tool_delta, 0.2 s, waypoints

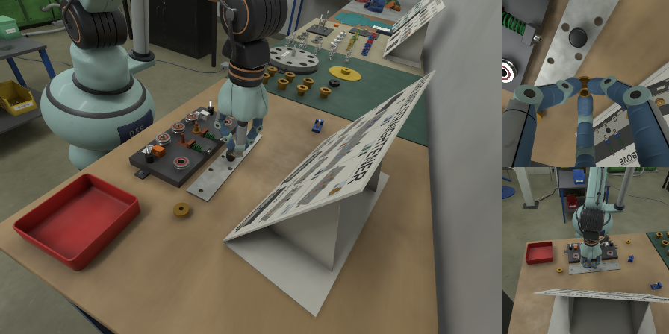R 13 339 418, -1 100 1, 89 1 -45, 9, tips 0 -13 146, 10 5 146, -10 6 147. Base. Camera 423, 8 68 73, 99 -12 0

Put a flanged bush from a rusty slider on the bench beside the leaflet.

R498527526499500500491t500504499i493497496m508496495 B500500500
